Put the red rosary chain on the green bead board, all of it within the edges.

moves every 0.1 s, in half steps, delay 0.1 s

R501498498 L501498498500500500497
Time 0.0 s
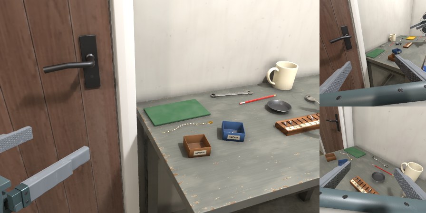C530 R626570427419533549553504584128e701608338 L455572347548516586588495452128e473597231

L512498504
L528500513499500502494
L556504529496498502500
L584508545493496502494
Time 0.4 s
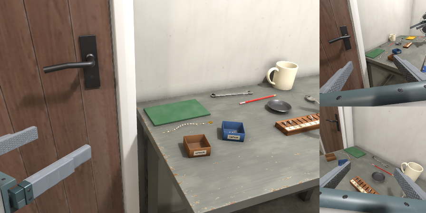C530 R626570427420533549553504584128e701608338 L458572349548517586588495453119e474597231

L609512558492496504500
L623514566492494504493
L629514571491494506500e501510518
L631514572489494504494e493506530
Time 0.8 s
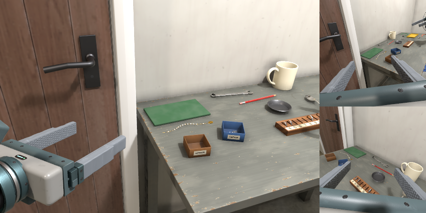C530 R626570427420533549553504584128e701608338 L476575359545522587589494456106e475599231

L632514570486492505500e482502544
L632514570484492505494e475500561
L620512564484492508500e475504574
L601508552485492506500e505530591
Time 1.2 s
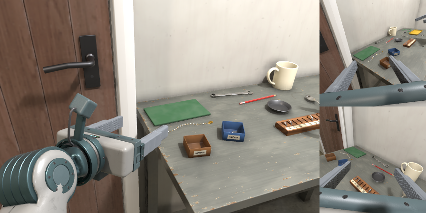C530 R626570427420533549553504584128e701608339 L496578371540531586591494460094e472599240

L581506542488492506500e559578621
L570506537488492506495e616612653
L572506541486492505500e658620690
L581508545482492507500e678600709
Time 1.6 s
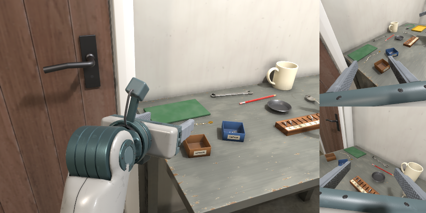C530 R626570427420533549553504584128e701608339 L508579378535538586593494464089e486614261

L589508551480490507494e683568713
L602510558476488509500e686536713
L614512562472486511495e684508701
L620514567468484513500e677486681
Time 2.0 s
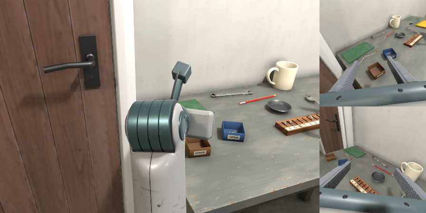C530 R626570427420533549553504584128e701608338 L523582387528549582595495471078e516623293

L622514568466482515495e666470656
L614522567468480513500e668464622
R500498497 L606532569470482513496e672464587
L589546568474486511500e636474548
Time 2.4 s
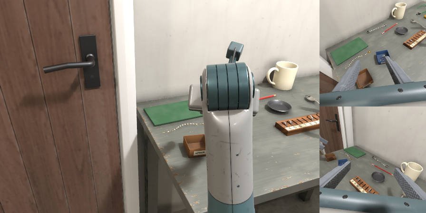C530 R627570427419533549553504584128e701608338 L542586399516565574598497481069e543619315

L570558567481488509500e580486517
L544560558488492506500e534500495
L522556544e509508484
L508538526
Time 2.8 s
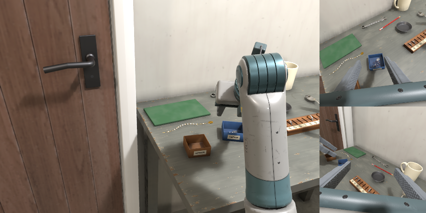C530 R627570427419533549553504584128e701608338 L552593408510572569599500486069e553617317

hold
L498508503
hold
hold
